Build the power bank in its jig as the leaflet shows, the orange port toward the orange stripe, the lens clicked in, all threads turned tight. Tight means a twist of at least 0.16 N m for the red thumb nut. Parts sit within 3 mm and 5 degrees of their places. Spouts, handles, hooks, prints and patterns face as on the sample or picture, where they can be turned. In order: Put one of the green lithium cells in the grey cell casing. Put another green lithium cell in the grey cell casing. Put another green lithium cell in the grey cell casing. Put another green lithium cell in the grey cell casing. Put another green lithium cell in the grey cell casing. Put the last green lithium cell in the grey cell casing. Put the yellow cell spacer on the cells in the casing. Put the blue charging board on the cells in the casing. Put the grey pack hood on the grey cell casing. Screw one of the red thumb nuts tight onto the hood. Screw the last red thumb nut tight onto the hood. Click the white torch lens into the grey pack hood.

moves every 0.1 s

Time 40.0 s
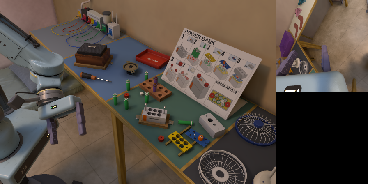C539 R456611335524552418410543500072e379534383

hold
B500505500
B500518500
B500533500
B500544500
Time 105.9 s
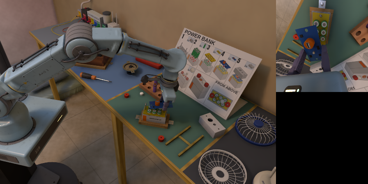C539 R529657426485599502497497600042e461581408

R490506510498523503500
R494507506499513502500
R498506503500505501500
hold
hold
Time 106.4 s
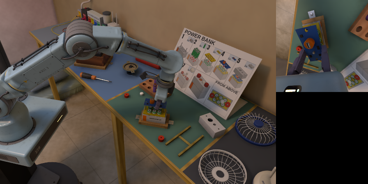C539 R526660429483598504521499598042e460581410

hold
R500502500499499499500
R499504500498499498500
R499506500
R500507500
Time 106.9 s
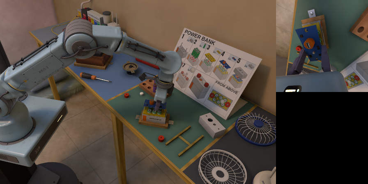C539 R526662429485599502520501598042e460580411

R500512500
R500514500
R500513500
R500509499
R500505500
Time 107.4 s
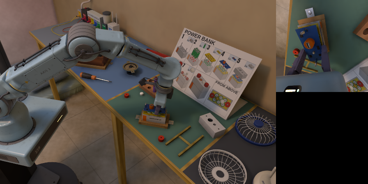C539 R526668429485599502520501598042e462583411

R500501500
hold
hold
R500500500500500500510
R500500500500500500505
hold
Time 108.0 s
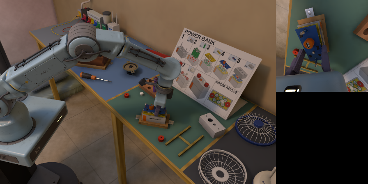C539 R526668429485599502520501598049e462583411

hold
hold
R500499501
R500494502
R501487501
R505485499499494499500
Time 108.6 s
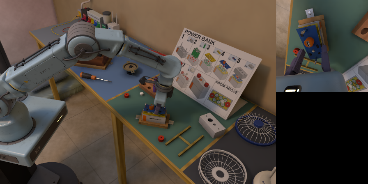C539 R526665430485599502520501598048e461582411

R511489496498483496500
R518493494496473494524
R523495491494466493500
R526498491492462493500
R526499491491461494500
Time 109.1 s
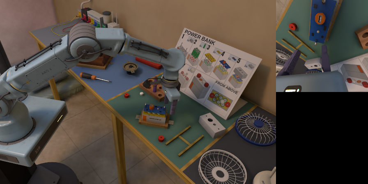C539 R536661426497599489470510595069e462584413

R526499491490461496500
R526499490488462497500
R527499490486462498500
R527499491485463499500
R526500491484463501500
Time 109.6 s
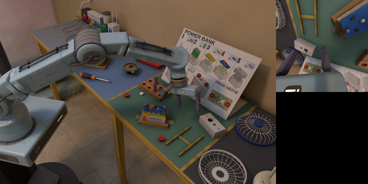C539 R550661421516594471417529547072e466591416

R526501491482463502500
R526502491481465504500
R527503491480466505500
R526504491478467506500
R525505491477468507500
